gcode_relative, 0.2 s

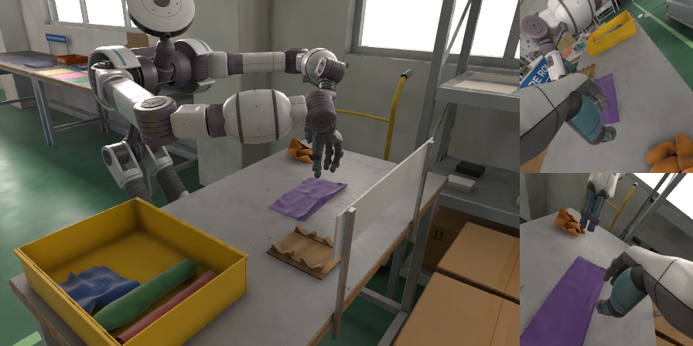R 863 25 973, -5 0 -100, 0 100 0, 48, tips 22 23 153, 30 92 155, 6 92 155. L 715 206 1002, 0 0 -100, -29 96 1, 47, tips 21 -24 153, 30 -92 154, 6 -92 154. Base. Camera 1386 -961 1465, -56 71 -42, 78 62 1

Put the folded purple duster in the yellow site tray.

T1 G91 G1 X3.1 Y2.9 Z-7.8 A0.2 B-0.1 C0.9 S48.1
T2 G91 G1 X5.9 Y-28.0 Z-5.4 A-0.3 B-0.1 C-3.2 S47.4
